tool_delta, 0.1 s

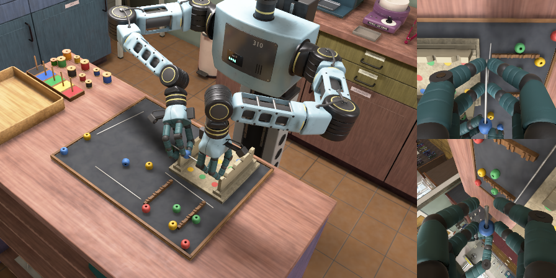R -16 815 836, 13 58 -81, 42 71 57, 16, tips 19 -16 131, 19 16 131, -19 17 131, -19 -17 131. L 79 807 769, 4 100 -3, -61 0 -79, 0, tips 19 8 131, 19 -8 131, -19 -8 130, -19 7 131. Base. Camera 949, 5 67 74, 100 -8 0

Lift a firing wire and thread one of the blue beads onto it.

R470500523500500500501t500500500i500500500m500490496r500510496 L500500500t500497498i500506497m500505498r500494497
